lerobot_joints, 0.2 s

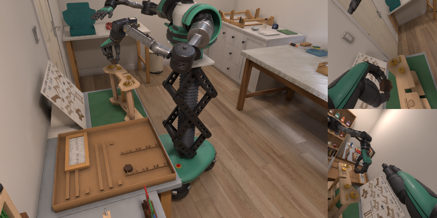R joints 63 78 -47 117 120 -48 -29, 442 -167 429, 20 40 -89, 45 77 45, 30, tips 55 104 74, 27 144 97, 4 154 102, -17 145 97, -40 123 85. L joints 69 51 -59 113 84 -69 -3, 449 84 320, 0 -1 -100, -50 86 -1, 30, tips 15 -23 124, 24 -69 125, 6 -67 125, -10 -43 56, -22 -42 51. Torso joints 364. Base. Camera 565 1252 750, -27 -80 -54, -95 32 0
{"right_j1.pos": 63.1, "right_j2.pos": 77.7, "right_j3.pos": -47.1, "right_j4.pos": 117.3, "right_j5.pos": 120.1, "right_j6.pos": -48.2, "right_j7.pos": -29.1, "right_grip.pos": 31, "right_thumb_x.pos": 55.4, "right_thumb_y.pos": 103.7, "right_thumb_z.pos": 74.5, "right_index_x.pos": 26.7, "right_index_y.pos": 143.5, "right_index_z.pos": 96.6, "right_middle_x.pos": 4.1, "right_middle_y.pos": 153.6, "right_middle_z.pos": 101.5, "right_ring_x.pos": -17.4, "right_ring_y.pos": 145.2, "right_ring_z.pos": 97.5, "right_little_x.pos": -40.1, "right_little_y.pos": 123.4, "right_little_z.pos": 84.9, "left_j1.pos": 68.8, "left_j2.pos": 50.9, "left_j3.pos": -59.3, "left_j4.pos": 112.5, "left_j5.pos": 84.0, "left_j6.pos": -69.4, "left_j7.pos": -3.1, "left_grip.pos": 31, "left_thumb_x.pos": 14.8, "left_thumb_y.pos": -23.2, "left_thumb_z.pos": 124.3, "left_index_x.pos": 23.9, "left_index_y.pos": -68.7, "left_index_z.pos": 125.2, "left_middle_x.pos": 6.4, "left_middle_y.pos": -67.3, "left_middle_z.pos": 124.9, "left_ring_x.pos": -9.7, "left_ring_y.pos": -43.0, "left_ring_z.pos": 55.5, "left_little_x.pos": -21.9, "left_little_y.pos": -42.1, "left_little_z.pos": 50.6, "t1.pos": 363.9, "forward.pos": 0.0, "left.pos": 0.0, "turn_left.pos": 0.0}

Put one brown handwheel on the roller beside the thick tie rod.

{"right_j1.pos": 62.9, "right_j2.pos": 77.7, "right_j3.pos": -47.1, "right_j4.pos": 117.3, "right_j5.pos": 120.2, "right_j6.pos": -48.1, "right_j7.pos": -29.2, "right_grip.pos": 31, "right_thumb_x.pos": 55.4, "right_thumb_y.pos": 103.7, "right_thumb_z.pos": 74.4, "right_index_x.pos": 26.6, "right_index_y.pos": 143.6, "right_index_z.pos": 96.5, "right_middle_x.pos": 4.1, "right_middle_y.pos": 153.6, "right_middle_z.pos": 101.5, "right_ring_x.pos": -17.3, "right_ring_y.pos": 145.2, "right_ring_z.pos": 97.5, "right_little_x.pos": -40.5, "right_little_y.pos": 124.8, "right_little_z.pos": 83.8, "left_j1.pos": 71.4, "left_j2.pos": 42.2, "left_j3.pos": -63.3, "left_j4.pos": 111.4, "left_j5.pos": 73.4, "left_j6.pos": -69.3, "left_j7.pos": 12.0, "left_grip.pos": 16, "left_thumb_x.pos": 16.1, "left_thumb_y.pos": -37.0, "left_thumb_z.pos": 120.5, "left_index_x.pos": 22.8, "left_index_y.pos": -61.0, "left_index_z.pos": 123.3, "left_middle_x.pos": 5.6, "left_middle_y.pos": -62.4, "left_middle_z.pos": 123.8, "left_ring_x.pos": -9.8, "left_ring_y.pos": -43.2, "left_ring_z.pos": 55.4, "left_little_x.pos": -21.3, "left_little_y.pos": -41.3, "left_little_z.pos": 51.4, "t1.pos": 364.4, "forward.pos": 0.0, "left.pos": 0.0, "turn_left.pos": 0.0}
